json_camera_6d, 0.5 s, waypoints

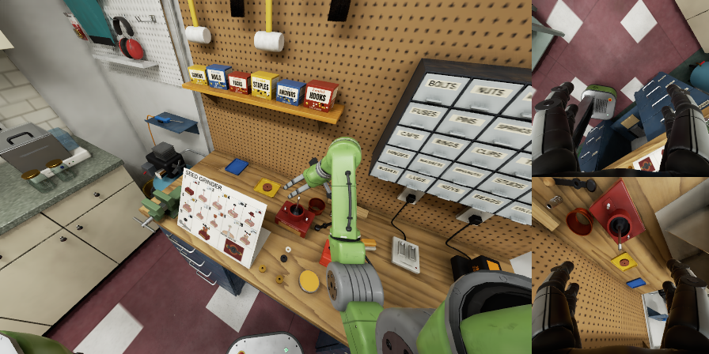R 150 32 693, -20 36 91, -90 31 -31, 126, tips 19 -74 147, 18 73 146, -18 74 147, -18 -74 147. L -678 386 378, 0 71 70, -25 -68 69, 126, tips 18 74 147, 18 -74 147, -18 -74 147, -18 74 147. Base. Head -6 44. Camera 797, 0 -71 -70
{"right": {"position": [0.150, 0.032, 0.693], "rotation": [0.391, 0.883, -0.260, -0.899, 0.306, -0.313], "gripper": 0.126, "thumb": [0.019, -0.074, 0.147], "index": [0.018, 0.073, 0.146], "middle": [-0.018, 0.074, 0.147], "ring": [-0.018, -0.074, 0.147]}, "left": {"position": [-0.678, 0.386, 0.378], "rotation": [-0.968, 0.177, -0.180, -0.253, -0.679, 0.689], "gripper": 0.126, "thumb": [0.018, 0.074, 0.147], "index": [0.018, -0.074, 0.147], "middle": [-0.018, -0.074, 0.147], "ring": [-0.018, 0.074, 0.147]}, "base": [0.000, 0.000, 0.000], "head": [-0.100, 0.776]}

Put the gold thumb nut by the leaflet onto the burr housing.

{"right": {"position": [0.138, 0.054, 0.669], "rotation": [0.416, 0.866, -0.278, -0.888, 0.322, -0.327], "gripper": 0.103, "thumb": [0.019, -0.059, 0.147], "index": [0.018, 0.058, 0.147], "middle": [-0.018, 0.059, 0.147], "ring": [-0.018, -0.060, 0.147]}, "left": {"position": [-0.678, 0.386, 0.377], "rotation": [-0.968, 0.176, -0.181, -0.252, -0.679, 0.689], "gripper": 0.126, "thumb": [0.018, 0.074, 0.147], "index": [0.018, -0.074, 0.147], "middle": [-0.018, -0.074, 0.147], "ring": [-0.018, 0.074, 0.147]}, "base": [0.000, 0.000, 0.000], "head": [-0.101, 0.776]}
